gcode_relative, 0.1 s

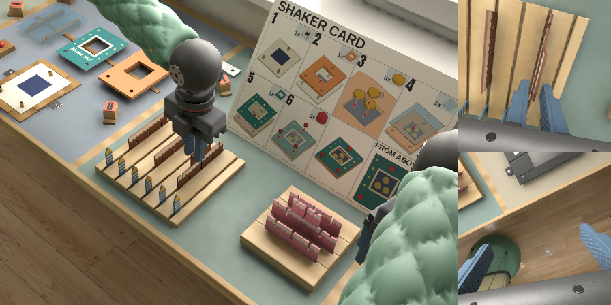R 634 -577 283, 0 0 -100, 0 -100 0, 110. L 672 -96 80, 0 0 -100, 23 -97 0, 16. Camera 223 -719 903, 45 52 -73, 79 -61 5

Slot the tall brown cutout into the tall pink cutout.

T2 G91 G1 X-0.3 Y0.0 Z0.3 A0.0 B0.0 C0.0 S0.0
